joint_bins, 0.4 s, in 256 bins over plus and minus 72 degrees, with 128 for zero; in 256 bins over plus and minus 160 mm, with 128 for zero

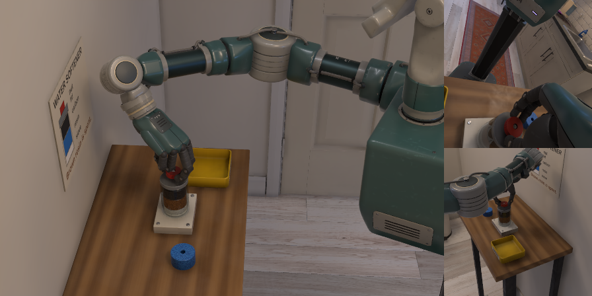R joints 95 0 -88 55 126 -110 -110, 517 102 127, 0 0 -100, -99 13 0, 25, tips 15 26 125, 24 66 125, 6 65 124, -10 43 56, -22 42 51. Torso joints 633. Base. Camera -75 1007 985, 38 -71 -60, -88 -47 0

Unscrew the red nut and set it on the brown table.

126 143 131 147 130 154 167 80 128 122 129 128 132 128 128 131 128 128 128 128 128 128 128 128 128 128 128
